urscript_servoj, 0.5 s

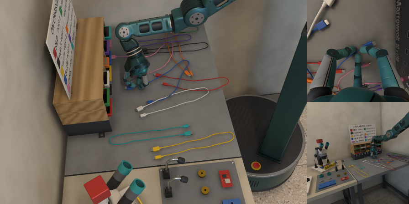R joints -38 50 38 33 -105 57, 455 371 18, 7 7 -100, 96 -28 5, 14, tips 0 -16 152, 13 8 152, -13 7 153. Torso joints 615. Base. Camera -121 1105 1058, 35 -51 -78, -86 -50 -6
servoj([-0.6676, 0.8717, 0.6557, 0.5821, -1.8362, 0.9924])
rq_move(231)
set_thumb([0.000, -0.016, 0.152])
set_index([0.013, 0.008, 0.152])
set_middle([-0.013, 0.007, 0.153])
set_torso([0.615])
set_base([0.000, 0.000, 0.0000])

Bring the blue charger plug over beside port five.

servoj([-0.6672, 0.8542, 0.7459, 0.5938, -1.8932, 1.0322])
rq_move(223)
set_index([0.018, 0.010, 0.155])
set_base([0.000, 0.000, -0.0002])
